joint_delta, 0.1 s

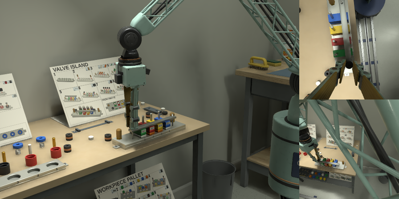R joints 65 35 97 0 48 166, 364 -717 97, 0 0 -100, 78 63 0, 26. Torso joints 21. Base. Camera 1758 -305 621, -93 -23 -28, -23 97 -2

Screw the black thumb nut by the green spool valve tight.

R498501497495505512474
